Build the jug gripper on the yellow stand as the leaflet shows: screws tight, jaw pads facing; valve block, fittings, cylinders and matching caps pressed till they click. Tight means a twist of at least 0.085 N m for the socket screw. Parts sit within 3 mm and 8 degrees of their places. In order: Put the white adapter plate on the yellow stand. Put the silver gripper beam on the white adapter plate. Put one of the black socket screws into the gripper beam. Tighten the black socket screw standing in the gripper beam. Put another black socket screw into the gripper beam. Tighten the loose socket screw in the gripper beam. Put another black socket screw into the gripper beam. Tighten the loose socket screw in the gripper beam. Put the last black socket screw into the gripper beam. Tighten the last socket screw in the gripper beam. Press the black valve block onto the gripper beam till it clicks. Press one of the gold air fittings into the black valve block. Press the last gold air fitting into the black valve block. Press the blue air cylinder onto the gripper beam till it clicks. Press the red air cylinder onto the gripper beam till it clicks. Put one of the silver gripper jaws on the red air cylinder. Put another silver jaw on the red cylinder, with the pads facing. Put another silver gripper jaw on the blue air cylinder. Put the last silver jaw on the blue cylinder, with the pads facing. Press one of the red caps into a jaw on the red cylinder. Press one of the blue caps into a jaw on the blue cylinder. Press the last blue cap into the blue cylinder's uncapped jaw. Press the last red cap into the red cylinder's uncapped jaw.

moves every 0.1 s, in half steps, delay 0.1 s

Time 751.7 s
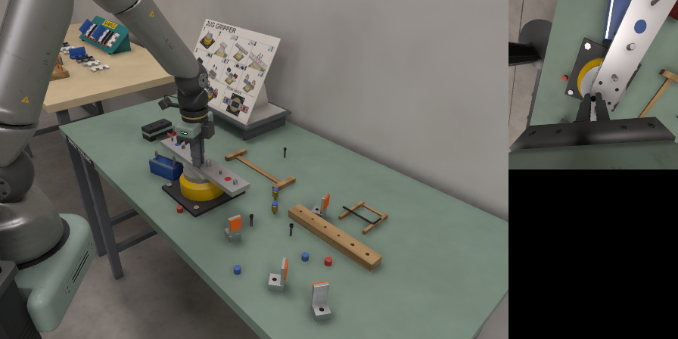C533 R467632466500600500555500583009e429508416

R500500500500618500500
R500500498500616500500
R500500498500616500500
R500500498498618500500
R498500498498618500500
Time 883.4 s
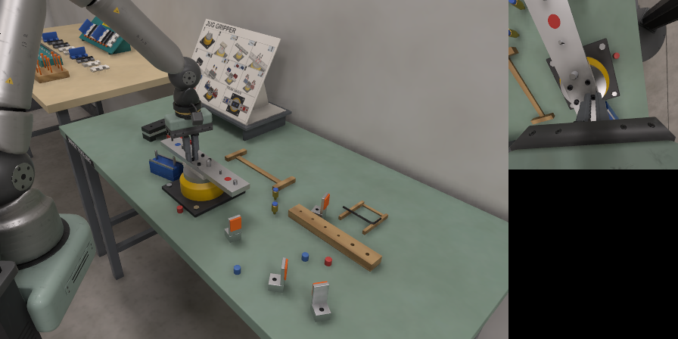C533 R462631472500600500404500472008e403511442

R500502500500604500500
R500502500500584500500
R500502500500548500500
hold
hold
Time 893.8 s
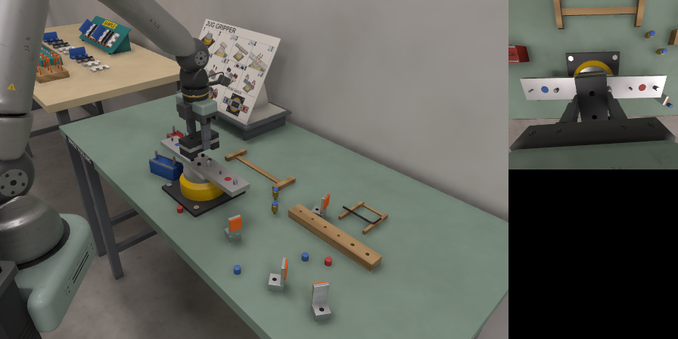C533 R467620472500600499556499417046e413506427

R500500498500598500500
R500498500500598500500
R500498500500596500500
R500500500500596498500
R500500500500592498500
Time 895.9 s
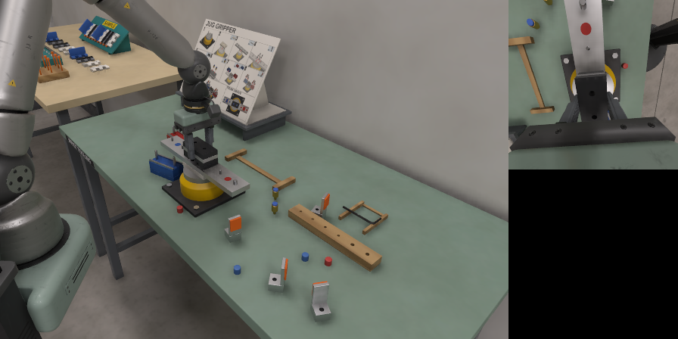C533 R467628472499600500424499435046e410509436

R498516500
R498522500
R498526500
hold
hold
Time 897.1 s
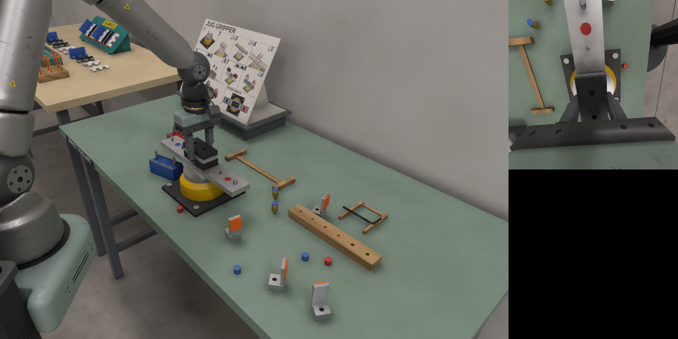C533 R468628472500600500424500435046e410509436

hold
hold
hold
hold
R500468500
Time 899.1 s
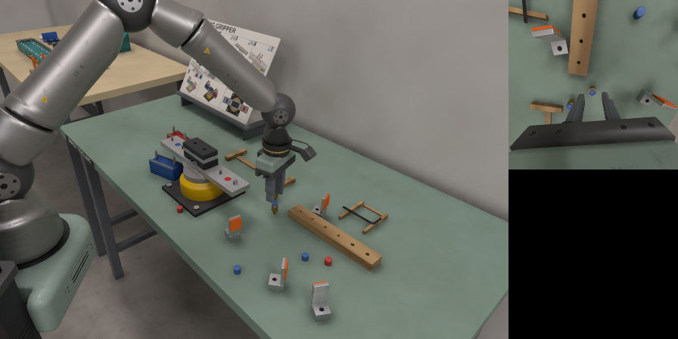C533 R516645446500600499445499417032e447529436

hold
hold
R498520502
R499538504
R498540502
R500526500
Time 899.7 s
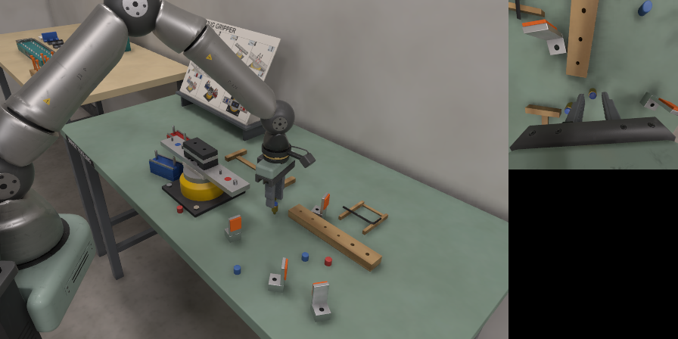C533 R516650447500600499445500417032e449532438

R500514500
hold
hold
R500498500502500500468
hold
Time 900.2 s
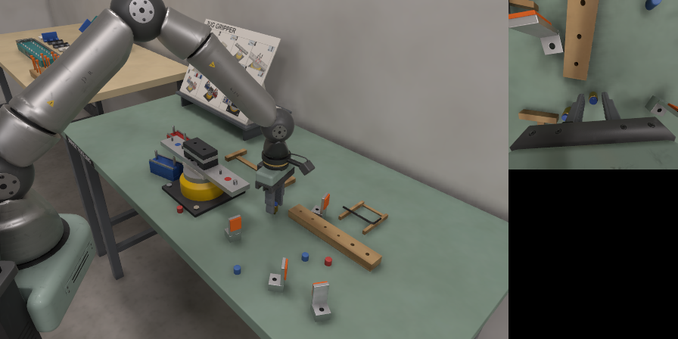C533 R516653447500600500445500417032e450533437

hold
hold
hold
hold
R494466503
R485430506500498500500
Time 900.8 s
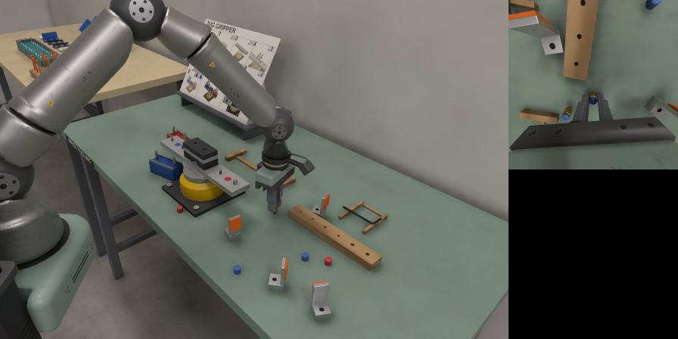C533 R516650447500600500445501417015e448531437

R466408515500494500500
R449400523498492502500
R433402529498490502500
R422412535500488502500
R413424540500486502500
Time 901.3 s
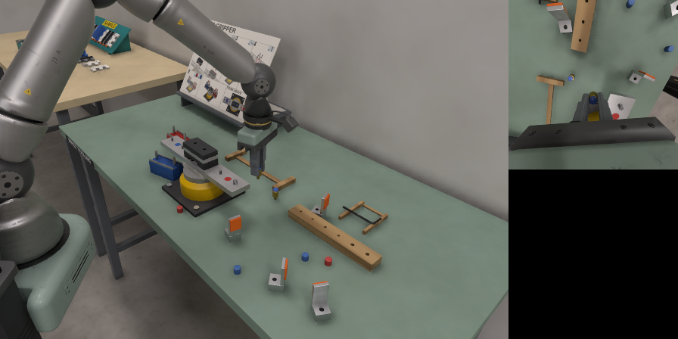C533 R501624454500600501452501412015e429514432

R405434545498484500500
R398448548498482500500
R398462548500484502500
R416486538500488502500
R439504529500490502500
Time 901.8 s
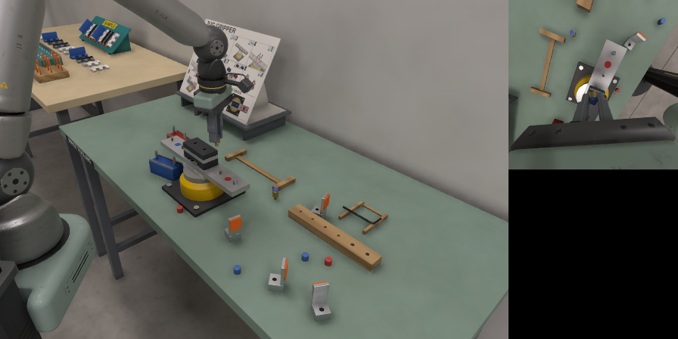C533 R475612466500600500465500406015e411504425

R468508517500494502500
hold
hold
hold
R500510500
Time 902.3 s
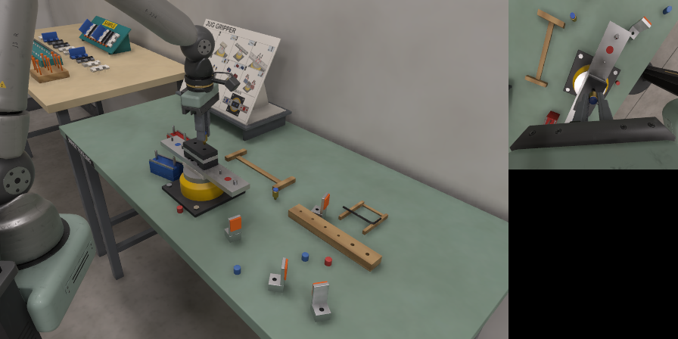C533 R471613468499600500467500405015e409504425

R500520500
R500520500
R500516500
R500514500
R500516500
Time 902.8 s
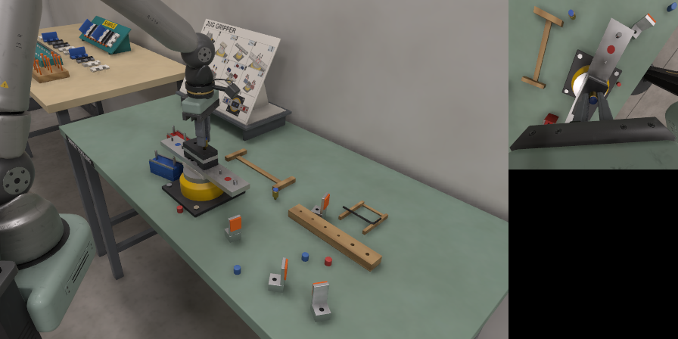C533 R471617468499600500467500406015e411505427

R500514500
R500512500
R500512500
R500518500
R500522500
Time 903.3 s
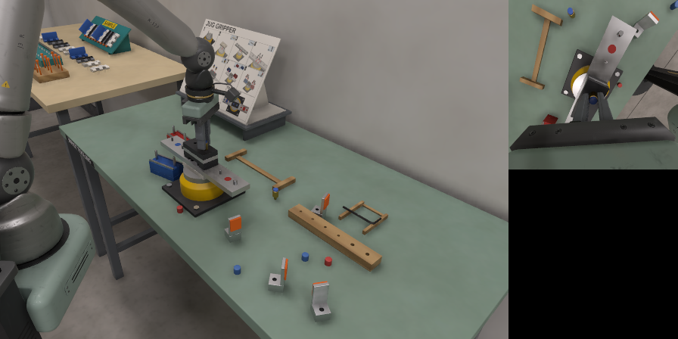C533 R471619468499600501467500406015e411505428

R500526500
R500524500
hold
hold
R500506500
R500498500
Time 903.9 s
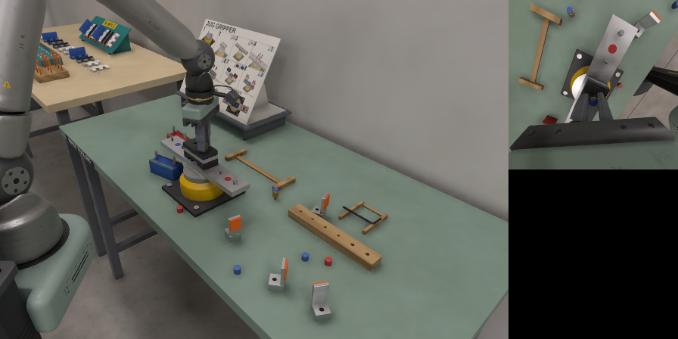C533 R471620468499600500467500406015e412506428

R500496500
hold
hold
R500496500500500500510
hold
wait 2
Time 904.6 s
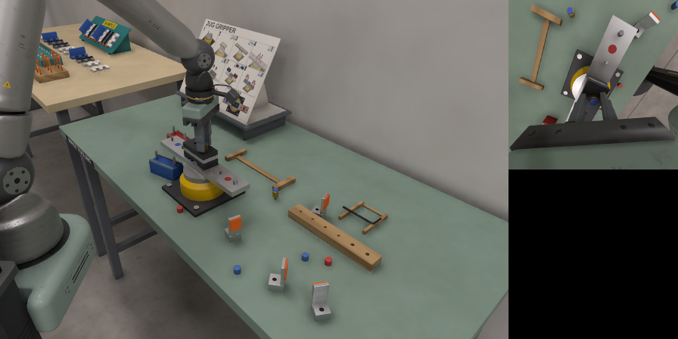C533 R471620468500600500467500406025e411506428

hold
hold
R506470499
R516444498500498500500
R544456494500492500500
R572492492498488500506
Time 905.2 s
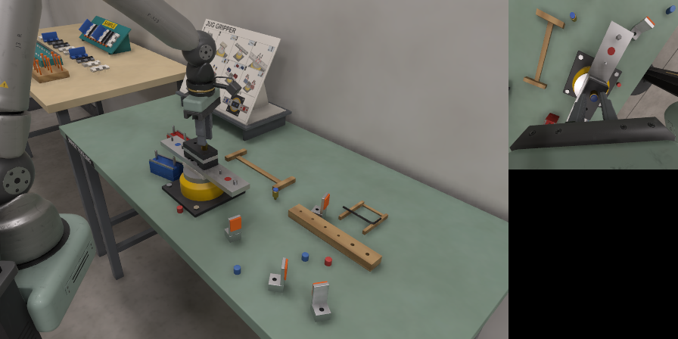C533 R472613468500600501468500405025e410504426

R593532489498486500500
R601558488500484498500
R601576488500482498500e589554534
R597584489500484500500
R593588487502486500500
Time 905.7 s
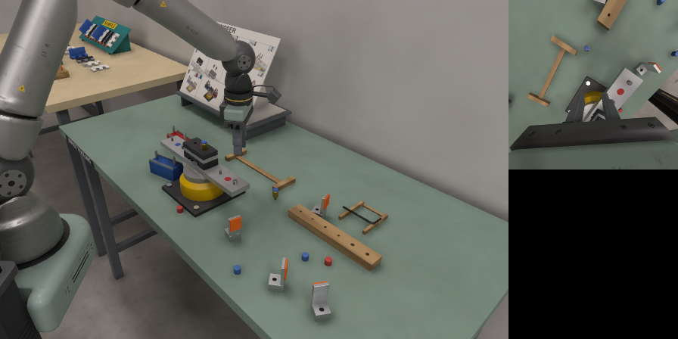C533 R496623465500600499482499402031e427514434

R585588490502486498500
R566574493500488498500
R544556496500492498500
R522530499
hold
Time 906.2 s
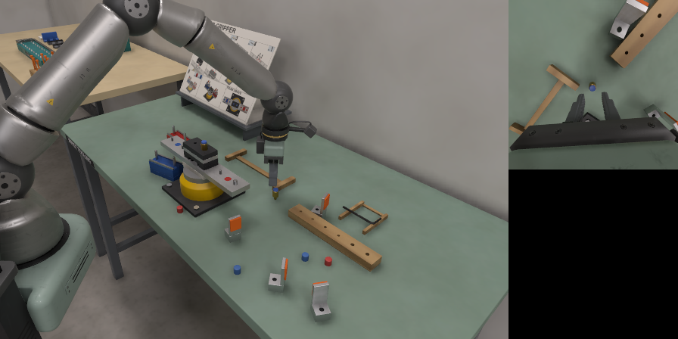C533 R517644462500600499493499400031e448532439

hold
R500500500
R500504500500500500495
R500520500
R500536502502500500500
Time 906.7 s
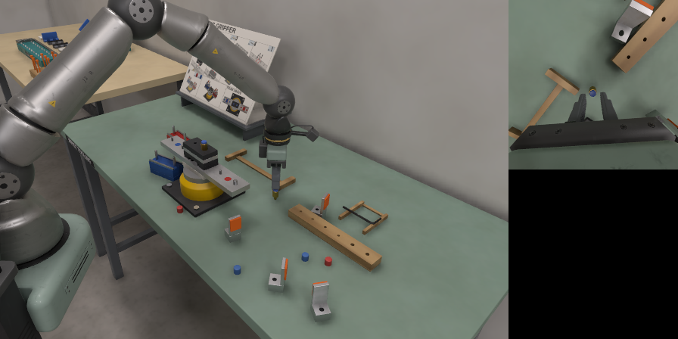C533 R517646462500600499493499400026e449533440

R500538500
R498528498
R500514500
hold
hold
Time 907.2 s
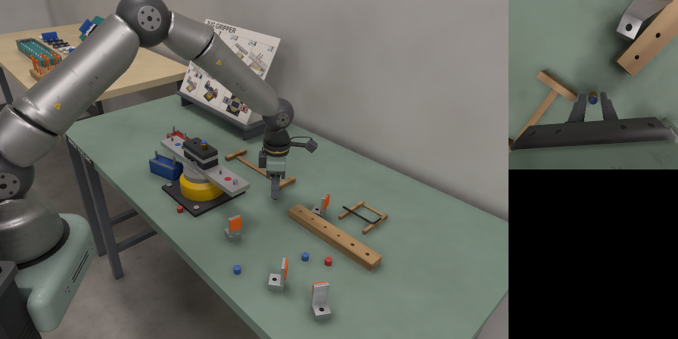C533 R517652463500600500493500400026e451536440

R500500500500500500473
hold
hold
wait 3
R486472502500498500500
R471440506500496500500
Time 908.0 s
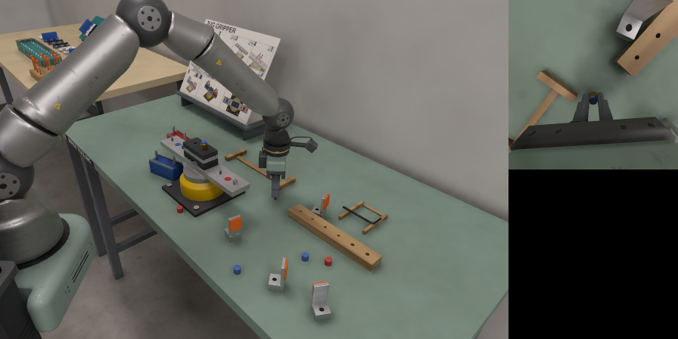C533 R516650463500600500494500400015e450534440

R453416512500494500500
R440410516498492500500
R430406518498490500500
R424408519500488502500
R420412521500488502500
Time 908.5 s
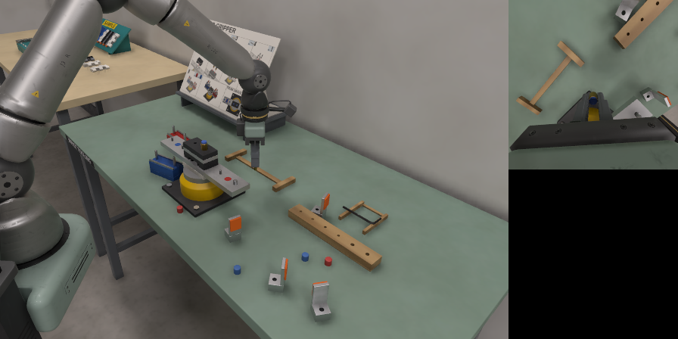C533 R500626467501600500502500400015e431517435

R416418522500490500500
R410426522498488500500
R407436525498486502500
R405462527500486502500
R406490523500488502500
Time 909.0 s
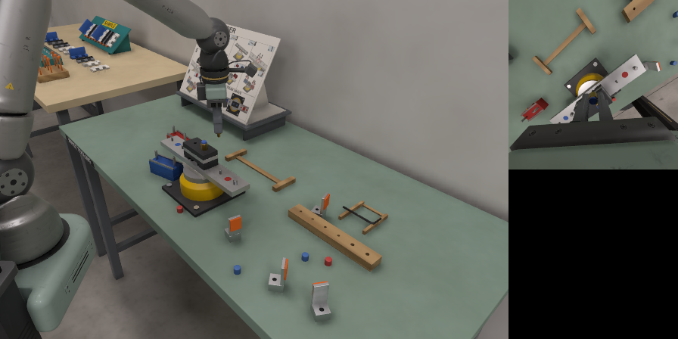C533 R475608473501600500514500401015e412505425

R430518518500490500500
R457532512500494500500
R481526507
hold
hold
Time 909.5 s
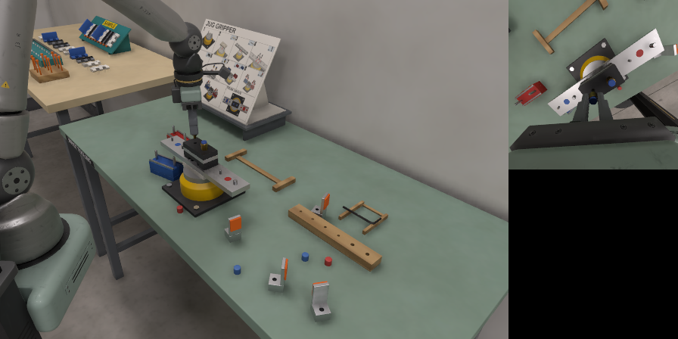C533 R464613476500600500519500402015e409504424

hold
R500510500
R500518500498500500500
R500520502
R500516502
R500514500
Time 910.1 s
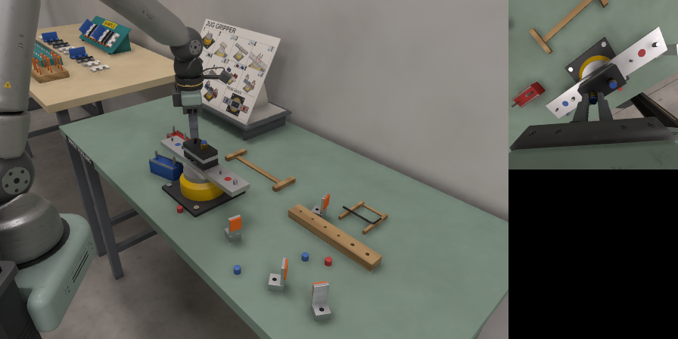C533 R464616476500600499519499402015e410505427

R502516498
R500514500
R500512500
R500514500
R500518500
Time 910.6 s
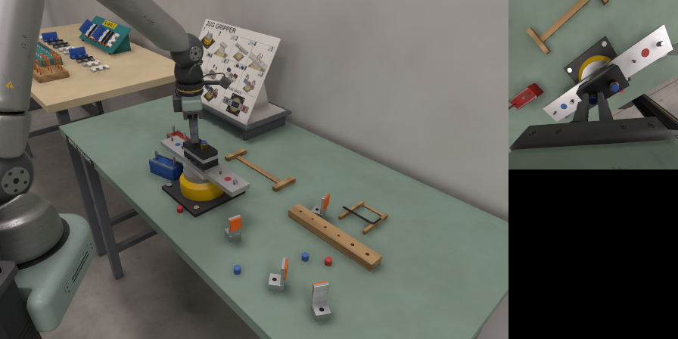C533 R464619476500600500519500402015e411505428

R500524500
R500526500
R500524500
hold
hold
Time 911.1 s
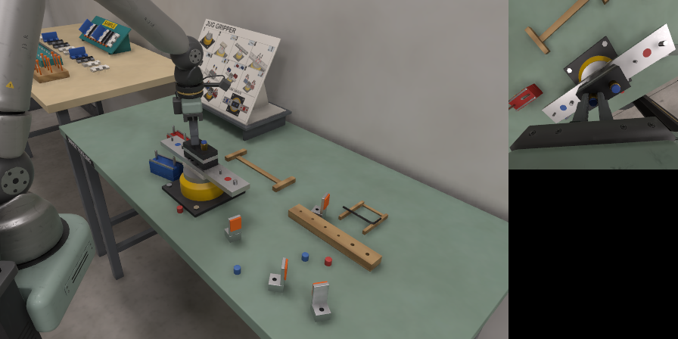C533 R464620476500600500519500402016e411506429

hold
R500506500
R500498500
R500496500
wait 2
R500496500500500502510
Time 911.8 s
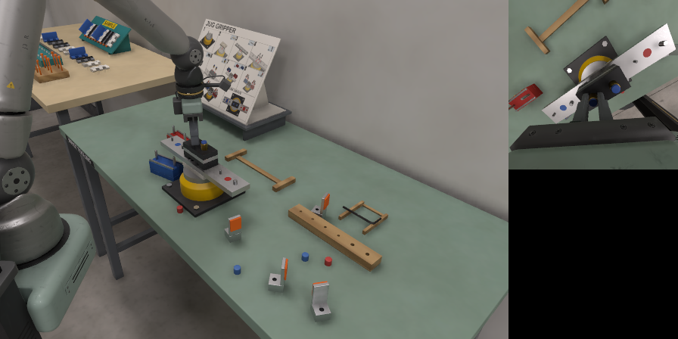C533 R464620476500600500519500402015e411506428

hold
hold
hold
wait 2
R496468503498502498500
R489440508497506494500
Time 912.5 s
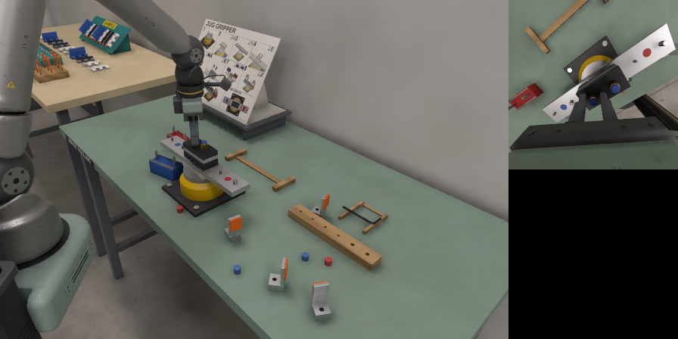C533 R464619476499600499519500402025e410505427

R472446520494516487500
R454470533489528479537
R443496540486536474500
R439518541488538469500
R439534543492538469500
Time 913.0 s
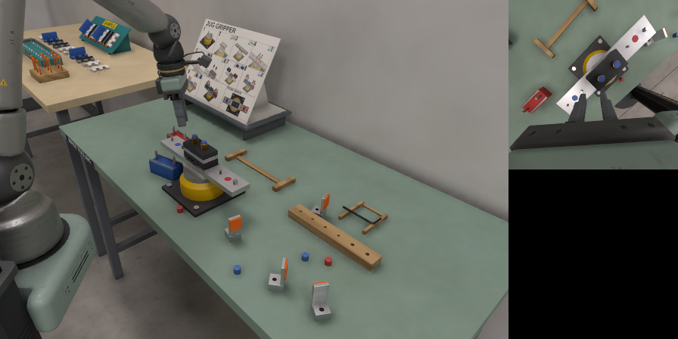C533 R453610483516598489495490401025e399504429

R439542543494536469500
R441548540494536469500
R441554540496534468500
R443558538498532468500e442552575
R448560535500528468500e441558571
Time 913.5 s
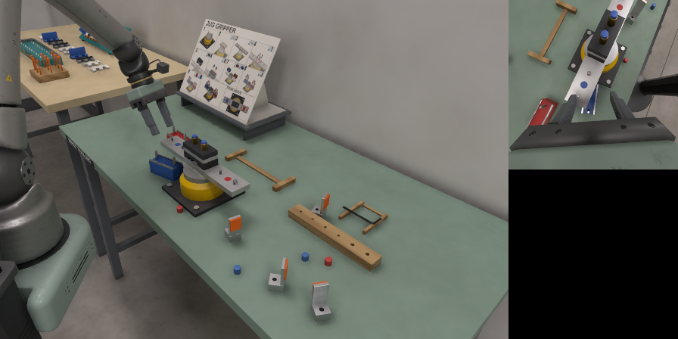C533 R438622494537590476462490408062e387511445

R461556526501520476500
R474546518502512486500
R489526508501508494500
R496510503500502498500
hold
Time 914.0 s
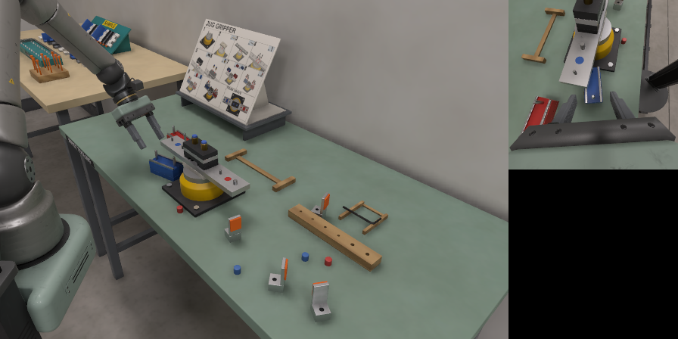C533 R429634500548582468446499416062e376524458

hold
R511518494502500500500
R522538487
R530548482
R530548482
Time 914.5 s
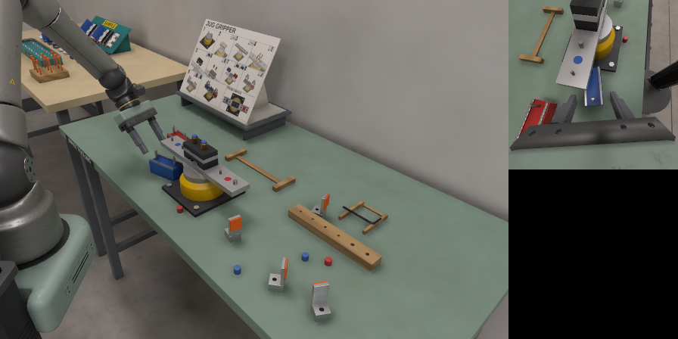C533 R432640498549582469446500416062e376527462

R524540485
R516528488
R507514493
hold
hold
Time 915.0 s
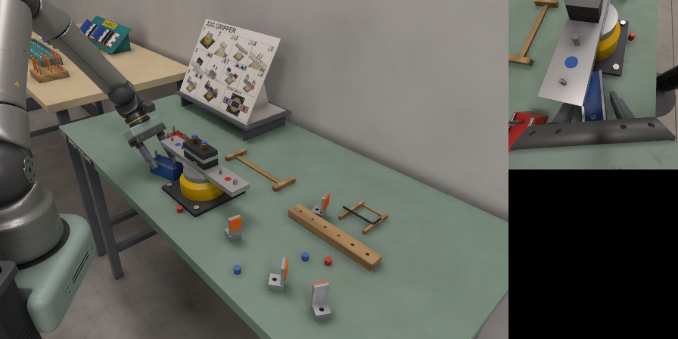C533 R437648495549582469446500416062e378530465

R500500500500502500460
R500500500500502500460
R500500500500500500460
R500500500500500500490
R500500500500500500490
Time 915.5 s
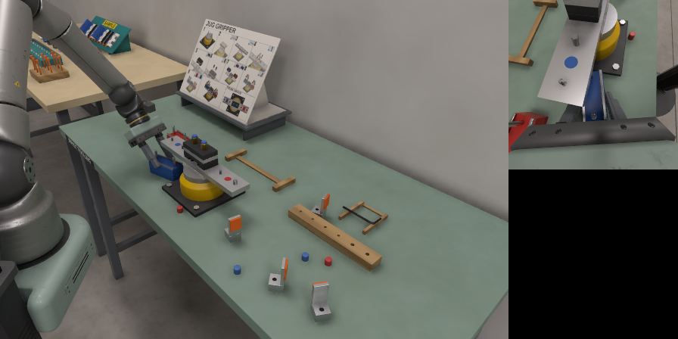C533 R437648495548582469445500416045e378530465

R500500500500500500490
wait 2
R486490498
R467484494
R454484490
R452486490500500500500
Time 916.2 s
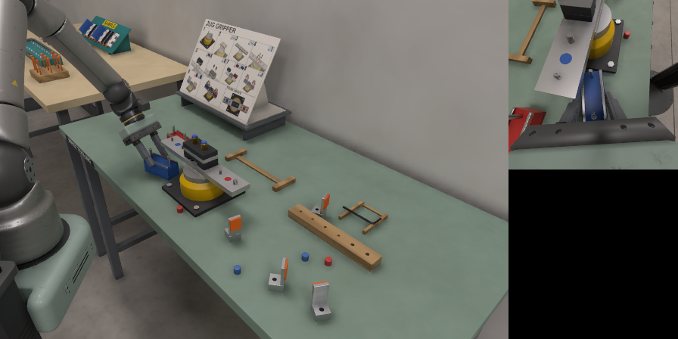C533 R432646494548582469446500416045e376528463

R461472493
R473448496
R488416498
R498392498498496502500
R506390499495484511500
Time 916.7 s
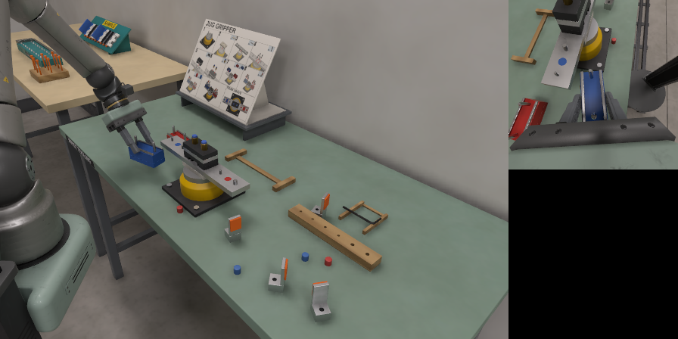C533 R424632492548582469446500416045e372520454

R512402500493470521500
R518426502492454529500
R520448501491442536500
R520466501493436537500
R522478501495432535500
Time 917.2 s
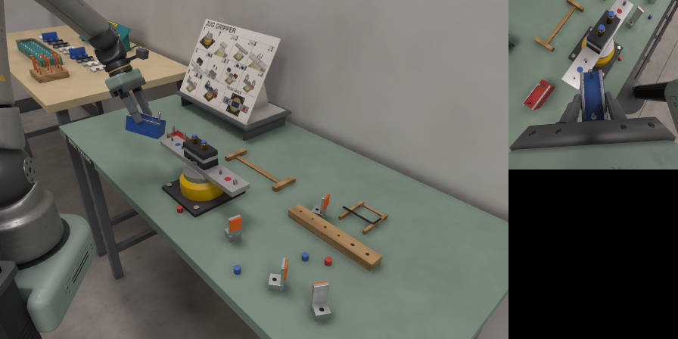C533 R429610493534593482492484402045e386505432

R522486501498428533500
R522490501502426530500
R522494501506424527500
R520498501508424525500
R522500499511422523500
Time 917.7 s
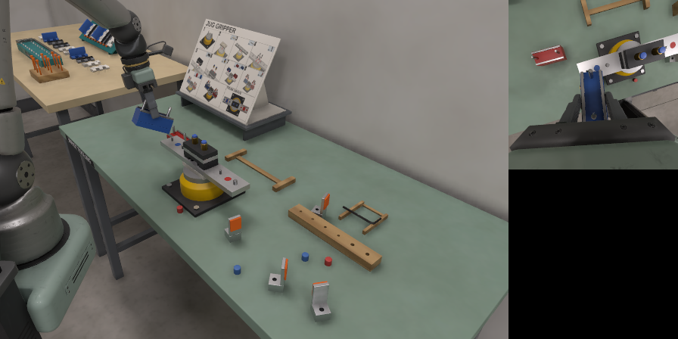C533 R435608493512599502561494421045e396501423

R522502499515422520500
R522504501520424515500
R522508501524424511500
R522508499525424509500
R522510499529424506500
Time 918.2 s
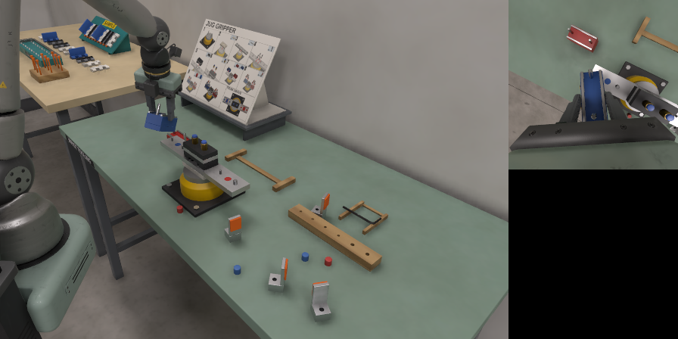C533 R440610493491598520596514476045e403501420

R522512501533426504500
R522514499535428501500
R522514501538430499500
R522516501540436497500
R518516498534450495500
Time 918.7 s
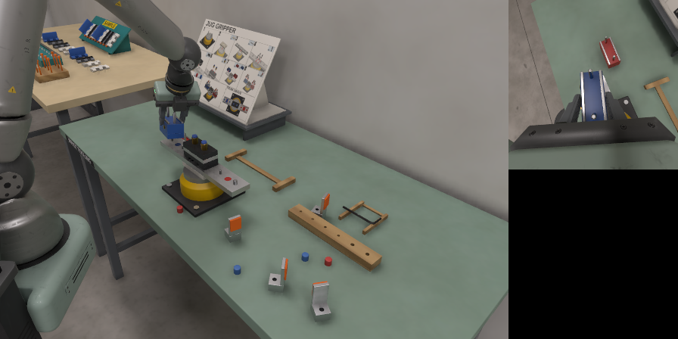C533 R447615494468586539585509551045e419505421

R512514498526464496500
R504508499514480498500
hold
R500498500502500500500
R500498500
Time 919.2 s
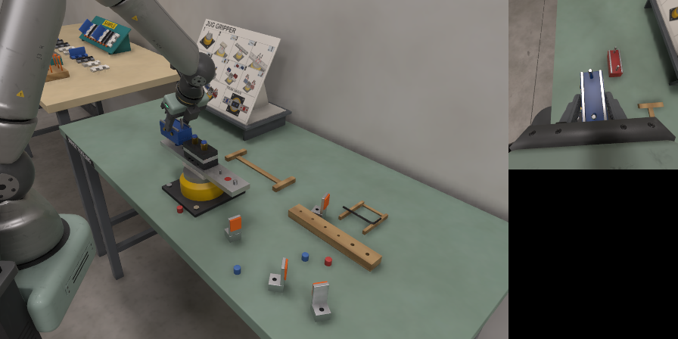C533 R449617493462582543575500566045e424507421

hold
hold
hold
R502506498498502498500
R502514498
R502516500
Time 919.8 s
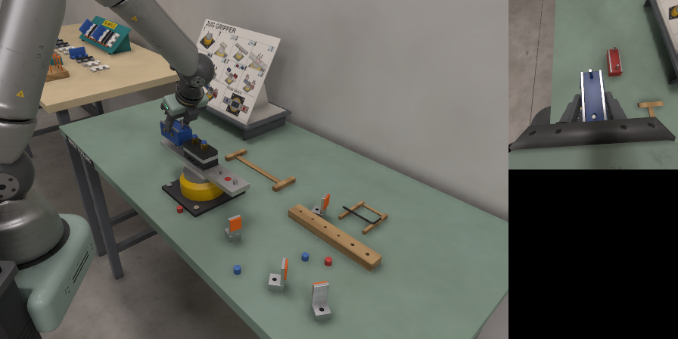C533 R449618493463583543576500565045e424507421

R502514500
R500512500
R500514498
R500512500
R500510500
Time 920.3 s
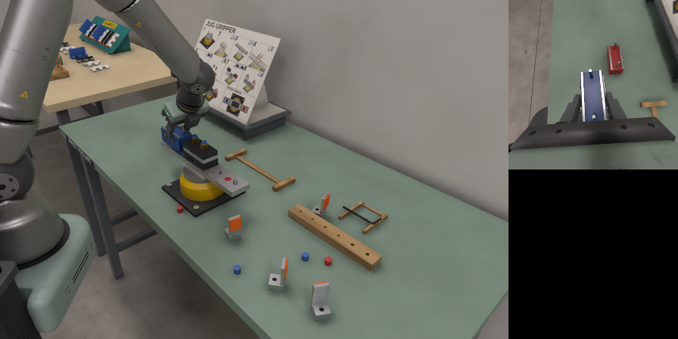C533 R449622493463582543576500565045e426509423

R498512500
R498516502
R496522503
R497526505
hold
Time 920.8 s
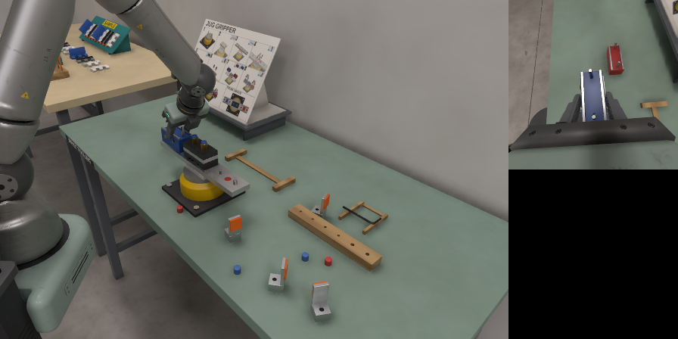C533 R449623493463582544576500565046e428510423

hold
hold
hold
R498506500
R502496498
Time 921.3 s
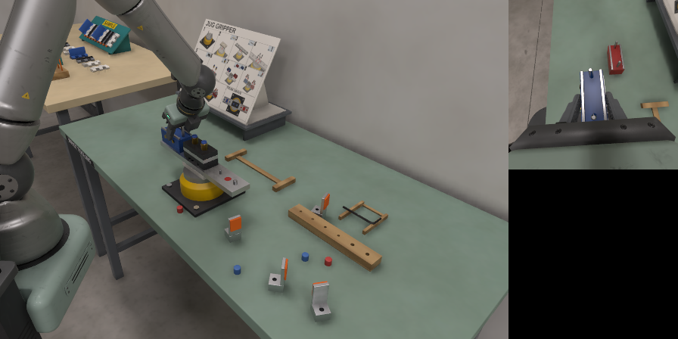C533 R449624493463582543576500565046e428510423

R502494498
hold
hold
R502496498498502500510
hold
hold
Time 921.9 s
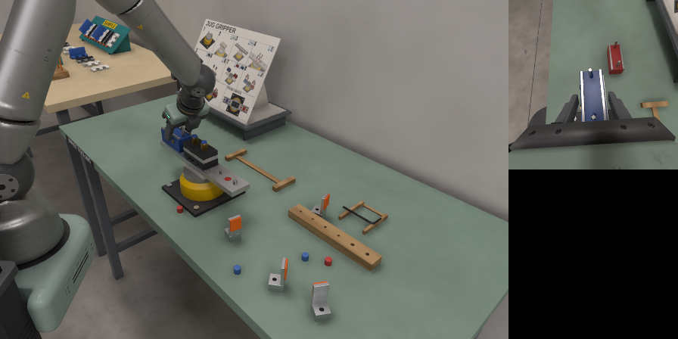C533 R449623493463582543576500565056e427509423

hold
hold
hold
R499470506498500498500
R496442515495500495500
R491438538488500489500
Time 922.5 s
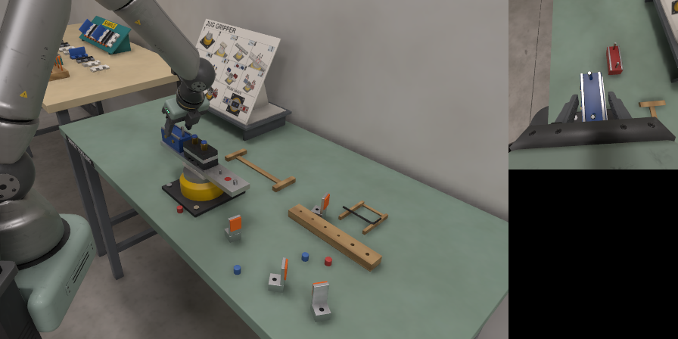C533 R449617495465584541576500565056e423507421

R488448562480500485506
R486468575475500481500
R482488577475502479500
R485510579475502477500
R485526579475500477500
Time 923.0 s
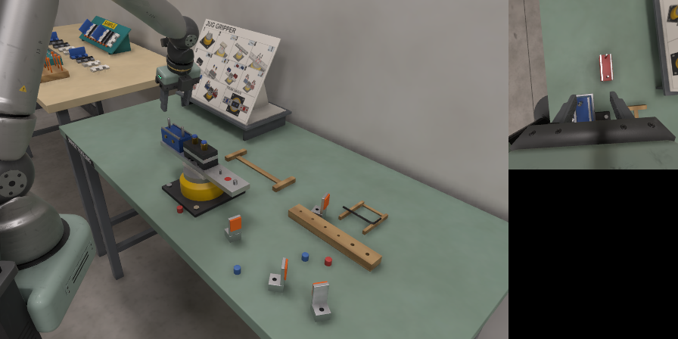C533 R445609512479595524577501564062e416508430

R488546574477502479500
R489562568479502481500
R488578558482500484500
R490588548484500486500
R494580533490500489500
